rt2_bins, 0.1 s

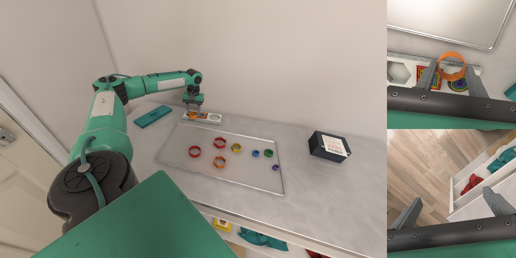R 430 -444 266, 0 0 -100, 0 100 0, 110. L 576 582 75, -1 -1 -100, -55 84 0, 51. Base. Head 48 41. Camera 110 63 552, 51 56 -65, 74 -67 0

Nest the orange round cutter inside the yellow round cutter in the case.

0 128 128 128 128 128 128 0 134 140 127 128 128 128 146 128 128 128 128 128
